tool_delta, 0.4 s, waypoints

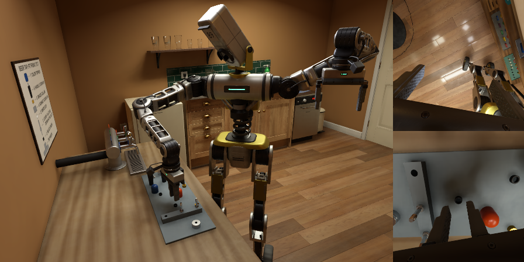R -119 581 849, 1 100 0, -54 0 84, 28. L 453 218 783, 0 100 0, -94 0 33, 110. Base. Camera 641, -2 34 94, 100 5 0

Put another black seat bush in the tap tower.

R500500536500501499500 L500500500 B500500500
